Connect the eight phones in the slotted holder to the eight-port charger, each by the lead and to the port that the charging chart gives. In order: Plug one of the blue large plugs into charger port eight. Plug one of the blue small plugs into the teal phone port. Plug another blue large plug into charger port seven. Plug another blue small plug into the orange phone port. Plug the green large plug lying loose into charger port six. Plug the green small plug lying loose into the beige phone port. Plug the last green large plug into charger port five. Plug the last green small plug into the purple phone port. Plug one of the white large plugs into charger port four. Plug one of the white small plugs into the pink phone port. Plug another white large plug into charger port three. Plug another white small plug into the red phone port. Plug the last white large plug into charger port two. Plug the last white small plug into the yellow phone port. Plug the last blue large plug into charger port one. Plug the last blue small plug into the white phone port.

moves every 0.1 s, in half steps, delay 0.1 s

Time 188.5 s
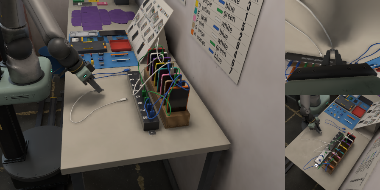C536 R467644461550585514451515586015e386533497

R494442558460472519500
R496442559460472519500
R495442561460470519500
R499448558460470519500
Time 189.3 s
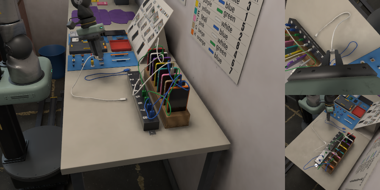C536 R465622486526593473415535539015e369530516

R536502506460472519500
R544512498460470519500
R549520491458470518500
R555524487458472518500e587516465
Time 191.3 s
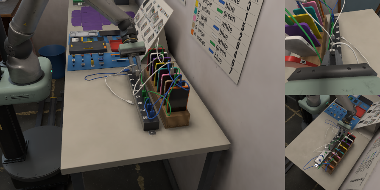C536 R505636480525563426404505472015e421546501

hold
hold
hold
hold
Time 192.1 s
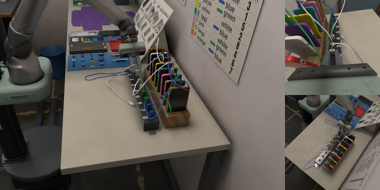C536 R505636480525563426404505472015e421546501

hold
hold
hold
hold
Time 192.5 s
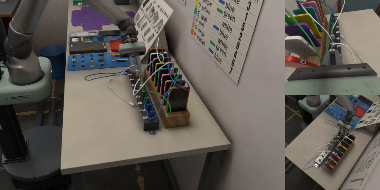C536 R505636480525563426404505472015e421546501

hold
hold
hold
hold
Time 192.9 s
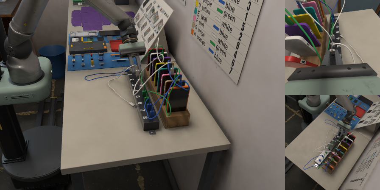C536 R505636480525563426404505472015e421546501

hold
hold
R502506501498498499500
R501512503
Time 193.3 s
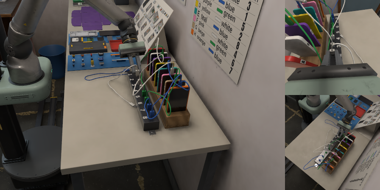C536 R505636480525563426404505472015e421546501

R499514502
R499512502497500501500
R500512500
R500512500
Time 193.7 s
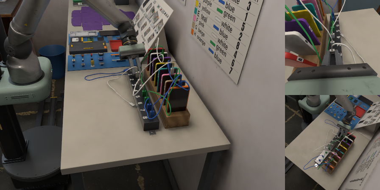C536 R505639480525562426404505471015e422547501

R498514499
R500518500
R501522498
R501524498
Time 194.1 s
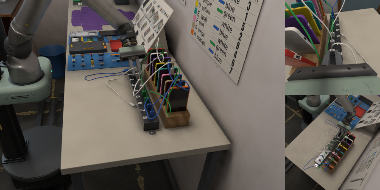C536 R505640480526561425404505472015e424548502

hold
hold
hold
R500508500
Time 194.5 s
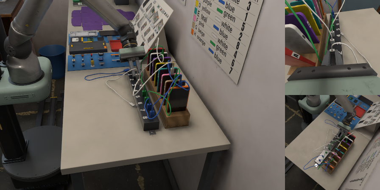C536 R505641481526560424404505471015e425549502

R500500500e495498490
R500498500
R500498500503500499514
R500498500500500500508
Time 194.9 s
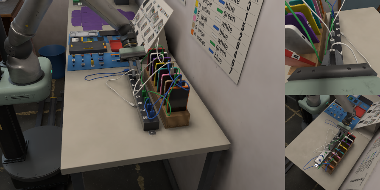C536 R506641480525562425404505472015e424549501

hold
hold
R499498502
R494490515
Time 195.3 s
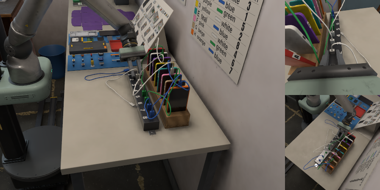C536 R505641481525562425404504472023e424548501

R490476531
R484460545
R479448558
R473432569501502498500
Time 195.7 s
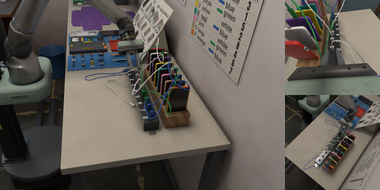C536 R503634488525562425404504471023e421546503

R465426566502506494500
R449440531508520486500
R435458491513534477500
R431474467517540474500
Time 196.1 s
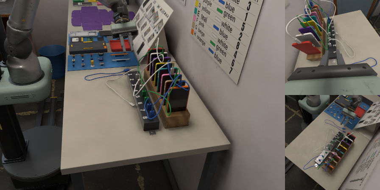C536 R493620498523563425403513482023e410540509

R433482458517542472500
R441488453516542470500
R452490453516542470500
R470494452517540468500
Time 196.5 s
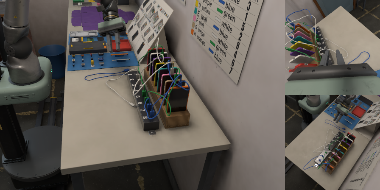C536 R479616489514568428408536515023e396534510

R485498451516536465500
R495502453515536463500
R503504454515536463500
R509504454515534463500
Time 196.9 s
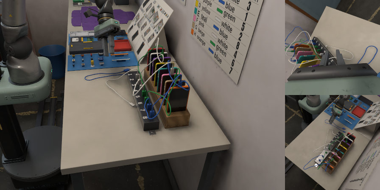C536 R477616477514573433433556548023e388532510

R514504454515532463500
R513504456515532461500
R511506455514534460500
R511504455513534462500
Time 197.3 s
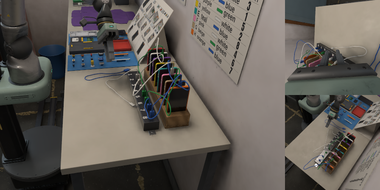C536 R479617468519575437462565566023e387532508

R511504455515532463500
R509504454515532461500
R509506454514534460500
R511506455514534460500
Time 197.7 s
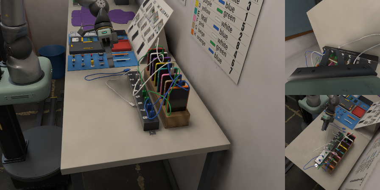C536 R481618458525576440500563578023e387532507

R511510457515532461500
R513516462515532461500
R519524473515530461500
R523536492516528459500
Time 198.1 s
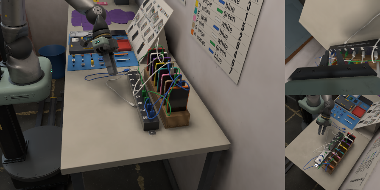C536 R484621449532574441537548580023e389533505

R526546504517528457500e524508484
R530552512519526458500
R528554515519524458500
R531554514515522461500
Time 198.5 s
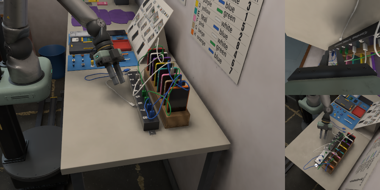C536 R490632450543569442564521574023e395535501

R533556504516520465500
R528544494511512478500
R520530487
R513514488
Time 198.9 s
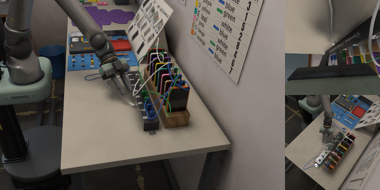C536 R496642450550565443575501567023e405539498

hold
hold
hold
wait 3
R501512496501498498500
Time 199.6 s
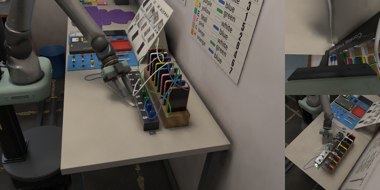C536 R498643449550565443575501567023e407540496

R505524493
R505530493500498500500
R506528496
R503524497500498500500
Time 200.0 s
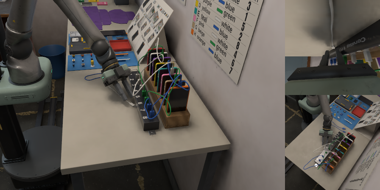C536 R498648448551565444574500568023e410542494

R501520498
hold
hold
hold
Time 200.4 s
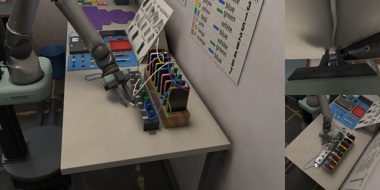C536 R499652448552565444573500568023e412543492

R502500501500500500477
hold
hold
hold
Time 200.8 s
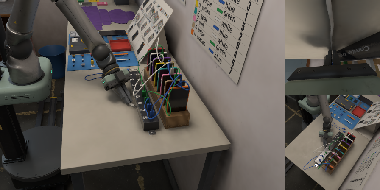C536 R499652448552565444573500568003e413543492

hold
hold
R492500493
R486500486
R484500485
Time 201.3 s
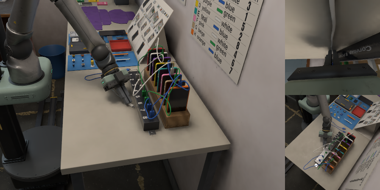C536 R498652447552565444573500568003e412543492

R487500489
R492500493
R497500497
hold
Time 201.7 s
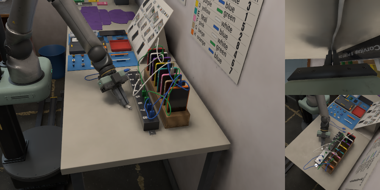C536 R496652444552565444573500568003e411543491

hold
R500500500500500500517
hold
hold
hold
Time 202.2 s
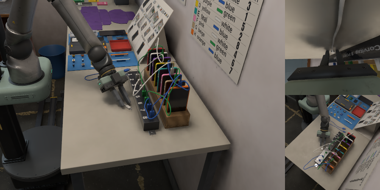C536 R495652444552565444573500568020e411543491

R503500497
R507500492
R510500491
R510500491
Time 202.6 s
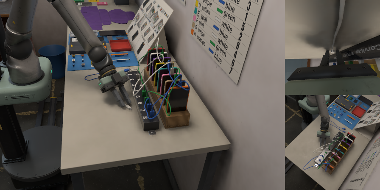C536 R496652444552565444573500568020e411543490

R507500492
hold
hold
R500500500498500499480
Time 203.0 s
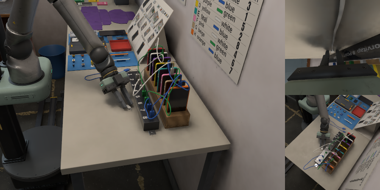C536 R498652442552565444573500568020e412544490

hold
R500500500500500500500
R500500500
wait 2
R498480499
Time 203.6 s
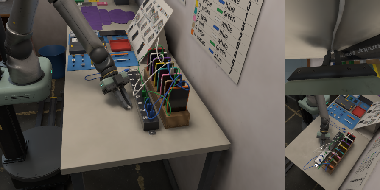C536 R498652442552564444573500568011e412544490

R494456500499498502500
R487432501494494509500
R482420502486486518500
R477422504476480527500
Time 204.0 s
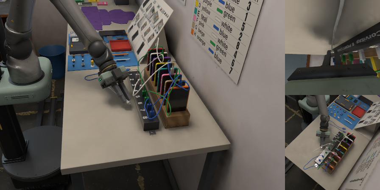C536 R496643442552565444572504570011e406540494

R473434502472474534500
R475442503470472538500
R477442504469472540500
R480442507471472540500
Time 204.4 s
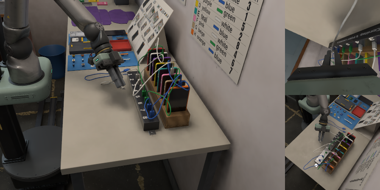C536 R491627443547565440553533578011e395535502

R484440507473470541500
R491438507473470541500
R494438509475472542500
R498438510477472542500
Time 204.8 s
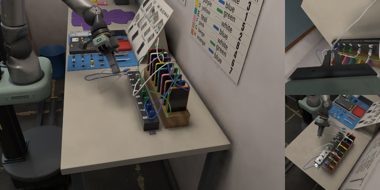C536 R487614444541565436521561576011e387533505

R505438510478470545500
R510440513480470546500
R516442515481472544500
R522446515481470544500
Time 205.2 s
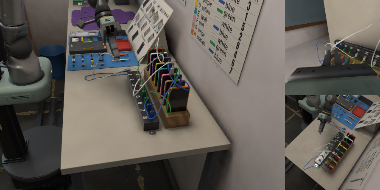C536 R488600447533567434482573565011e386532507

R528454515482470545500
R538464517485470544500
R546472520486468542500
R555482524488466542500
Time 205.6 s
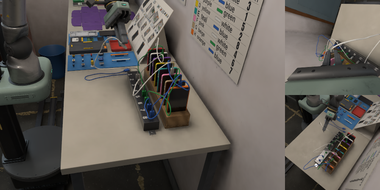C536 R494590451525568432445568548011e392533506

R563492525490464541500
R571502526492464542500e572528477
R573506529492462542500
R575508527493462540500
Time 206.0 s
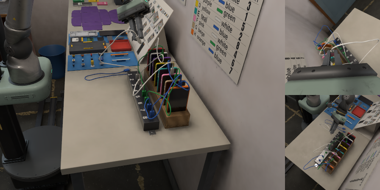C536 R508587456521571433415548524011e406538502

R576508530493464540500
R577516528493464540500
R573530527495464539500
R553556519496470531500
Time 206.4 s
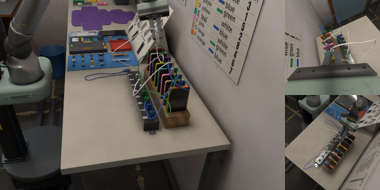C536 R527591463516574435401515493011e430553499

R529578507496478520500
R507570498497486512500
R495548496500494506500
R494522498
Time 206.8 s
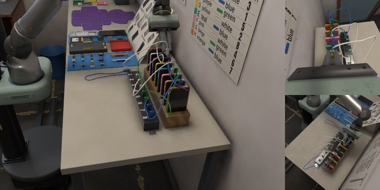C536 R532605465514575436402500478011e433556499

hold
hold
hold
hold
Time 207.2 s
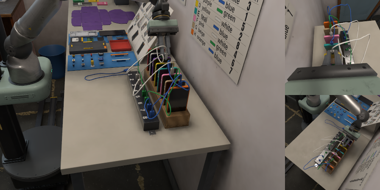C536 R532607465514575436402499478011e433556498

hold
hold
hold
hold
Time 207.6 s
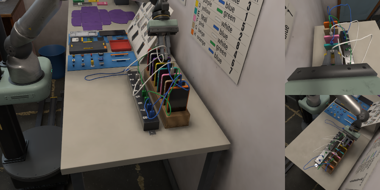C536 R532607465514575436402499478011e433556498

hold
hold
R499508502
R499514504501500503500
R499514504
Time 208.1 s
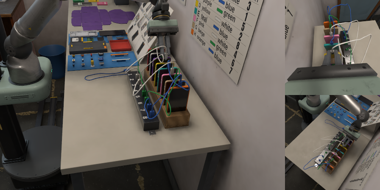C536 R532607465514576436402500478011e433556498

R499512502
R500512500
R500514500
R500518500
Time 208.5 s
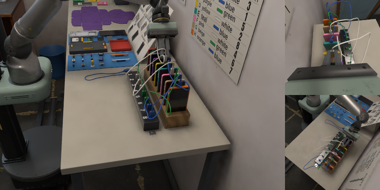C536 R531610465513576436402499478011e434557498

R500520500
R501520498
hold
hold
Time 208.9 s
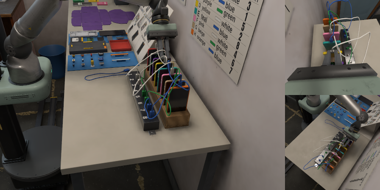C536 R531611465514575436402499478011e434557499

R500512500
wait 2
R500506500
R498502499501500503514
R498500499502500501508
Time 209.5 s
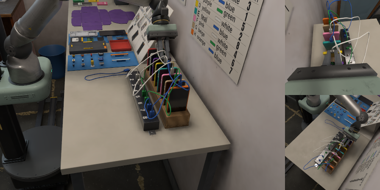C536 R531612466514576436402499478011e434557499

hold
hold
R499498502
R497486512e499500497
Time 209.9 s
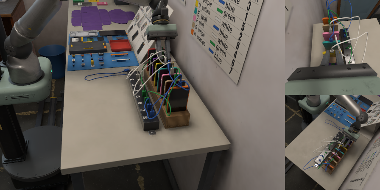C536 R531612465513576436402499478019e434557498

R496470522e497496503
R490448526
R483428528
R465416523504504495500
